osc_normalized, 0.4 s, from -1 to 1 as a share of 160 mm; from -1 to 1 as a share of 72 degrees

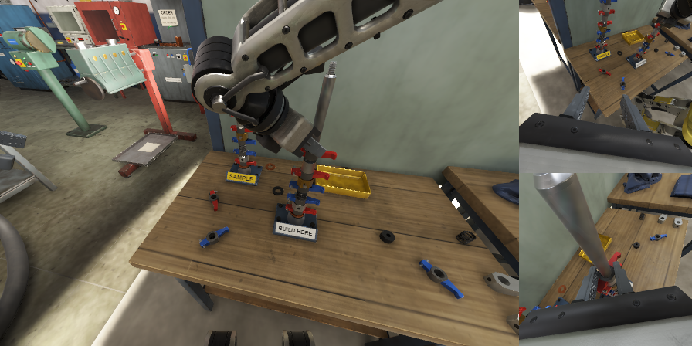R 411 -103 263, 32 -70 -64, -91 -41 0, 28. L 337 372 304, 44 -63 -64, -82 -57 0, 56. Base. Head 0 42. Camera 124 0 447, 75 0 -66, 0 -100 0

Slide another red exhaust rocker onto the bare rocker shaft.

[0.001, -0.002, -0.048, -0.001, 0.001, -0.025, 0.04, 0.000, 0.000, 0.000, 0.000, 0.000, 0.000, -0.02, 0.000, 0.000, 0.000, 0.000, 0.000]
